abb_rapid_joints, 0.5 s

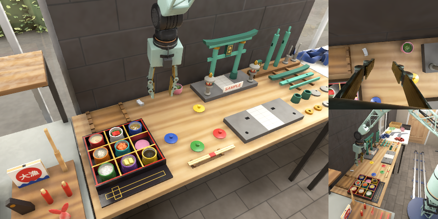R joints 91 55 83 0 35 11, 14 -942 886, 0 -11 -99, -98 21 -2, 72. Torso joints 188. Base. Camera 349 -229 1468, -33 -68 -66, -90 43 1
MoveAbsJ [91.0,55.5,83.4,0.1,34.8,11.2], vmax, fine, tool0;
g_MoveTo 71.5;
Set_torso [187.6];
Set_base [0.0,0.0,0.0];

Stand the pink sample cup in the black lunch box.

MoveAbsJ [97.2,58.1,77.2,2.2,34.9,-8.6], vmax, fine, tool0;
